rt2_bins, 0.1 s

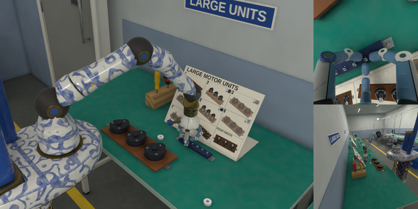R 575 -168 15, -1 1 -100, 87 49 0, 17, tips 0 -17 133, 15 8 132, -14 8 132. Base. Camera -292 -869 871, 59 62 -51, 73 -69 1

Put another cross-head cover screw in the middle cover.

0 128 128 128 128 128 128 228 128 130 128 127 127 128 129 127 128 128 128 128
